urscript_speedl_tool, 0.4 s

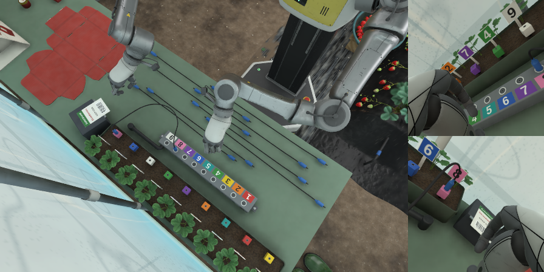R -343 891 504, -17 98 2, -76 -12 -64, 10, tips 17 32 122, 18 69 123, 7 47 80, -11 43 71. L 9 890 271, 10 98 -15, 43 9 90, 10, tips 17 -32 122, 18 -69 124, 7 -47 80, -11 -44 71. Base. Camera 1817, -3 95 32, 100 3 0

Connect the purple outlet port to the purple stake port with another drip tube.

speedl(in_tool([-0.070, -0.091, 0.087, 0.01, -1.01, -0.38]), a=5) # right
rq_move(230) # right
set_thumb([0.000, 0.000, 0.000]) # right
set_index([0.000, 0.000, 0.000]) # right
set_middle([0.000, 0.000, 0.000]) # right
set_ring([0.000, 0.000, 0.000]) # right
speedl(in_tool([-0.097, 0.011, 0.104, 0.02, -0.98, 0.34]), a=5) # left
rq_move(230) # left
set_thumb([0.000, 0.000, 0.000]) # left
set_index([0.000, 0.000, 0.000]) # left
set_middle([0.000, 0.000, 0.000]) # left
set_ring([0.000, 0.000, 0.000]) # left
set_base([0.000, 0.000, 0.000])
